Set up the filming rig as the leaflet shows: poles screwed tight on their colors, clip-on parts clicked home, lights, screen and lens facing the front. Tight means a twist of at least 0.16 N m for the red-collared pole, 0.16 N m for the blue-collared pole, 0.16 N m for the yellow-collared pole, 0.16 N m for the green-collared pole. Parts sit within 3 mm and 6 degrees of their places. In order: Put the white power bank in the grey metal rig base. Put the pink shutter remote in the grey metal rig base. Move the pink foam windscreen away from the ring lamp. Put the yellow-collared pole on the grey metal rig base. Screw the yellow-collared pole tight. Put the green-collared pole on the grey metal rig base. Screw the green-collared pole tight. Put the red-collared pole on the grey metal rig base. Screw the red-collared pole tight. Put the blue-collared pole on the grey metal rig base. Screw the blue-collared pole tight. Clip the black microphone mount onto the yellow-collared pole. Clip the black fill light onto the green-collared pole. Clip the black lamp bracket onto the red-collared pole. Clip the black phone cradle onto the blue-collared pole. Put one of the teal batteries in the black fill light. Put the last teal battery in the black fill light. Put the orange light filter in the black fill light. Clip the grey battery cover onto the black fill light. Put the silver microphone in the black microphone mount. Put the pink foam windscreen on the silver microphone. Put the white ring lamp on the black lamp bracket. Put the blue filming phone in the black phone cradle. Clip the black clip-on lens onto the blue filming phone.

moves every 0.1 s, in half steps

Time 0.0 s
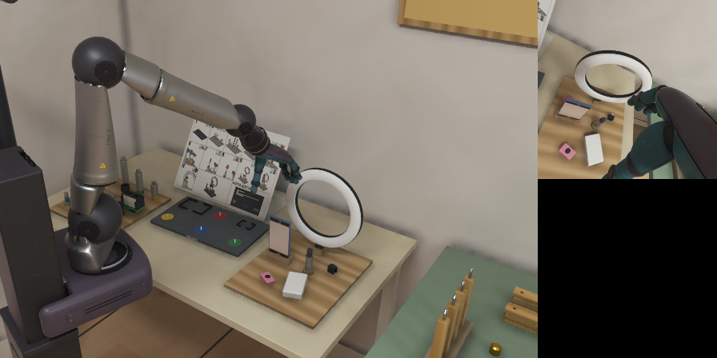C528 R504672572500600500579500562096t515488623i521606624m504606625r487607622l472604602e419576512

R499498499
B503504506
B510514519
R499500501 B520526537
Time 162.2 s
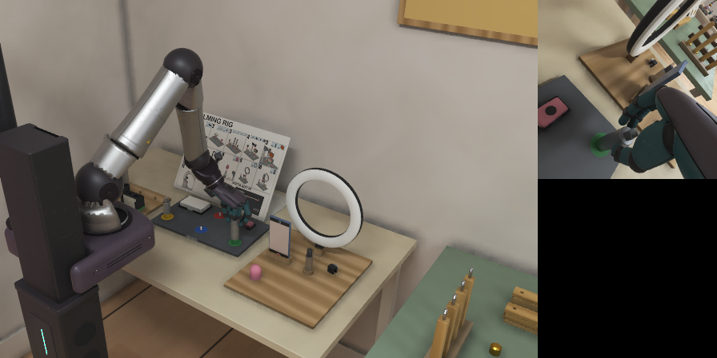C528 R478733622501600500598499480027t516525624i523566625m506567625r490542557l478542551e447601589

R495500498501378502500t499501500r500499505l500498504e535484424
R494500496501378502500r500500503l501499506e557496401
R494498496503378501500r500500502
R495500498503378501500r500499503l501500504e571520367
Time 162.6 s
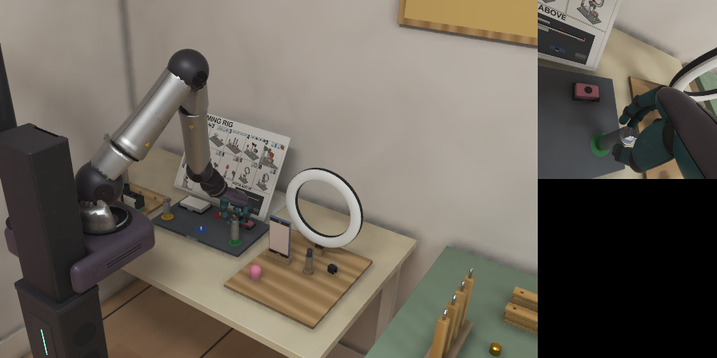C528 R477733622500600499586500550027t515525624i523567625m507568625r490540562l479539557e454599575

R495500498503374501500r500500502l500500502
R496500497503368501500t500502500r500500503
R500498496502366499500t500505500i501491501m500491501
R505496493502364499500t500505500e580624324
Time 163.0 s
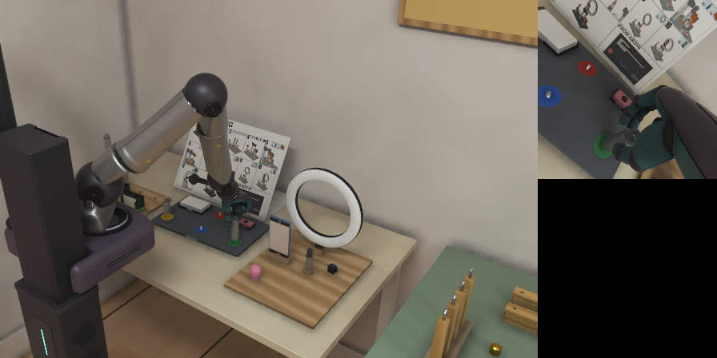C528 R475733623499600499527501596024t515527625i524566626m507566625r490540566l479539559e467607548

R509496491504392498500t499500500i500494500m500495500
Rt499505499i499498499
R505496497503502501500t498513497i499496498m499494497r500501498l500500498
R501498502501564502500t500520494i498492497m499490495r500500497
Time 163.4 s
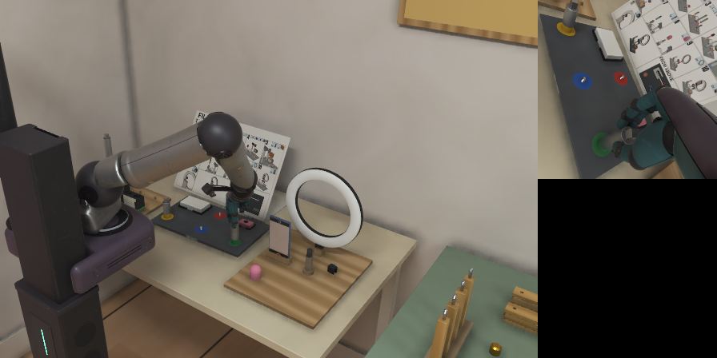C528 R476733622500600500483500599018t516529625i524560625m507563626r490540566l479539559e474621532

R499498503500608500500t500520493i498490496m499488494l501500497
R501498502500630500500t501518494i499491497m500489495r500500497e422386671
R503496501501634497500t501520494m500489496r500500497l501501498e413408684
R505496497500630496500t503521493m500488495r500500497l500500498
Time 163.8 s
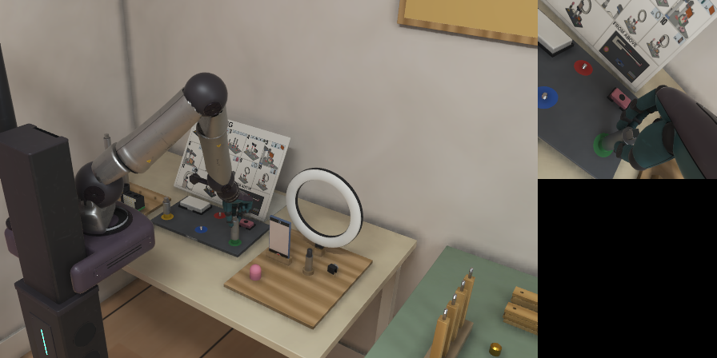C528 R476733623498600501549500587016t514529624i524557625m507563625r490540562l479540556e463603556

R504496495498622496500r500500497l500500498
R504496494496618497500l500500498e419478636
R502496495497616499500r500501497l500501498
R502496495499616498500e456506585
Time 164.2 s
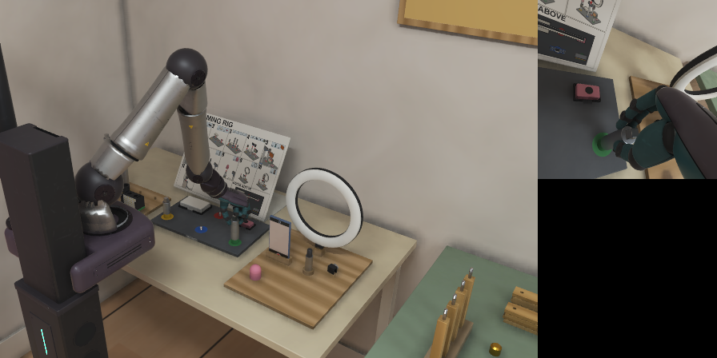C528 R477733623499600501591500542016t516530624i524558625m507563626r491540559l479540553e450599580

R500496496499618498500e478518563
R499496494497622499500r499501499l500501498
R497496495496628502500
R495496494497604504500
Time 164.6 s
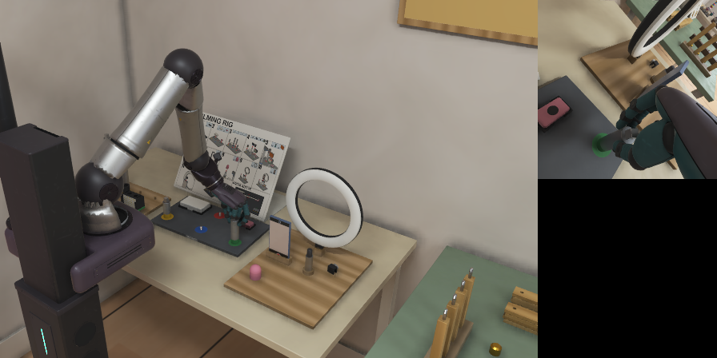C528 R477733622501600501596499472016t516529624i524558625m507562626r490541557l478541551e448603590

R493496495499564503500t501520493r500501499
Rt500509498i499496499m499494498
Rt499499500i500499500m500499500r500499500
Rt499497500i500502500m500502500r500499501
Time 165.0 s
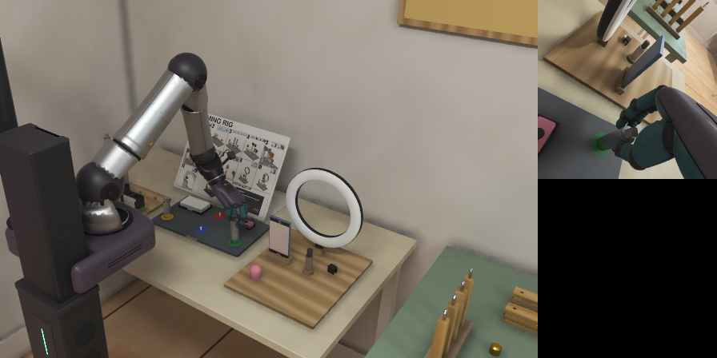C528 R477733622501600500579500438017t517529625i525559626m507564626r490542556l478542551e449605593

R496498497t499495500i500503499m500504499
Rt499495500i500507499m500505499r500500502l500499502
Rt499498500i499507499m499503499r500499506l500498505
Rt499500500i498507500l500499504
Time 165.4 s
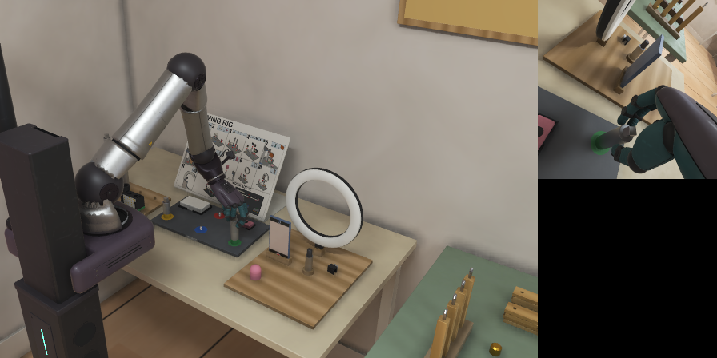C528 R477733622500600500579500439028t516524624i525566625m507569625r490541559l478540553e449605592

Rt499501500i499502501r500500503l501498503
R500500500500472500500t499501500r500500502l501499504
R502498499500428500500i500498500r500500502
R502498499500392500500m500499500r500500502
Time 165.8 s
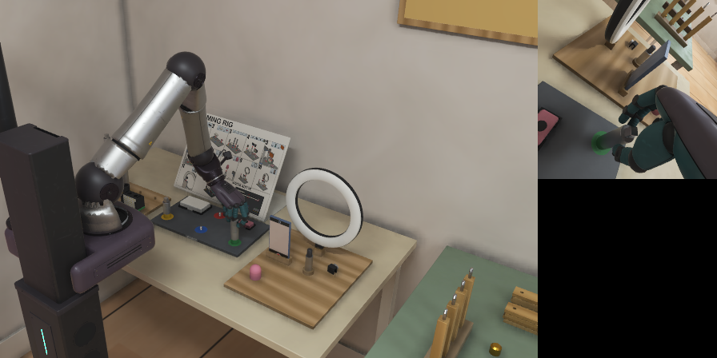C528 R477733622500600500587500452028t515525624i524568626m506568625r490540564l479539558e448604591

R499498498500376500500r500500502l500500501e491464457
R496500497500376500500r500500502l500500501e511474443
R494500496501378502500e542488415
R494500496501380502500t500501500
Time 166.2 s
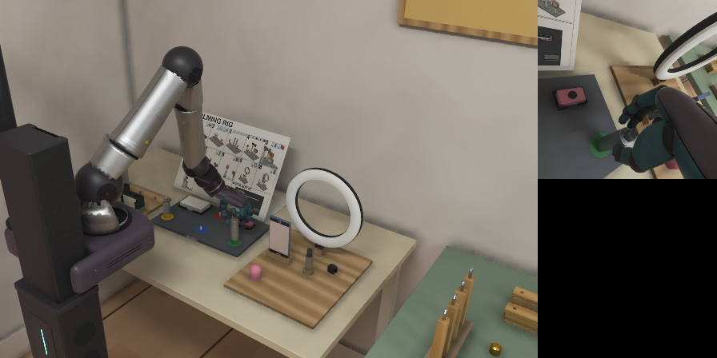C528 R477733622500600499598500522027t515525624i524568625m506568625r490540566l479539559e449599582

R494498496501378502500e568508375
R495498498503376501500
R496498497503372501500
R498498496503368501500t500505500i500496500m500496500
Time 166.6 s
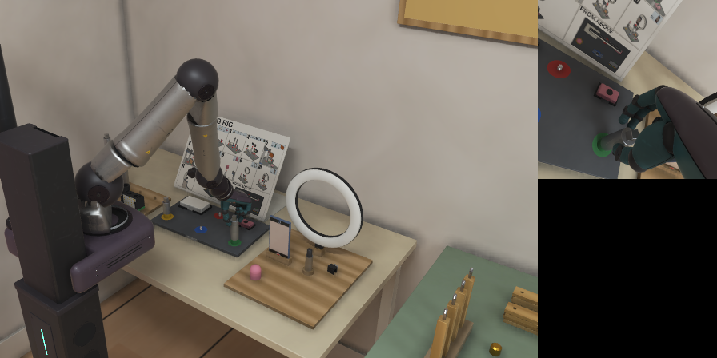C528 R476733623499600499558501582027t515526624i524568625m506568625r490540566l479539559e461602561

R500498496502364499500m500495500
R505498493502368499500t500501500i500495500m500495500e577628335
R510496493504406498500i500495500m500495500e553606385
R511496495504450500500i500495500m500495500e527564439
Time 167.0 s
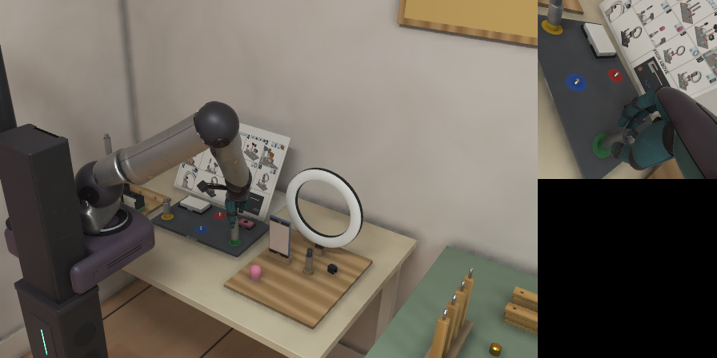C528 R476733622500600499487501599021t517527625i524562625m506563626r490540566l479539559e473619535

R504496498503482501500t499506499i500499500m500499499e510528477
Rt500513496i499498498m500496497r500500498l500501498
Rt501518495i499495498m500493496r500500497l501500497
R500498500t500515496i499495498r500500497l501501497
